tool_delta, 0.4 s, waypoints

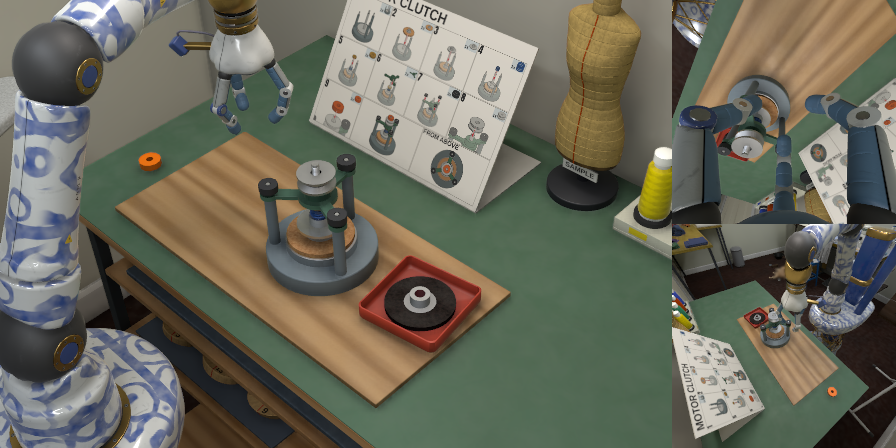R -173 843 1224, 1 100 0, 60 0 80, 52, tips 0 -34 146, 29 17 146, -30 17 146. Base. Camera 1872, -4 66 75, 100 5 0

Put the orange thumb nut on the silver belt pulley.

R596505502500501483499t500501501i500500500m501499501 B500500500
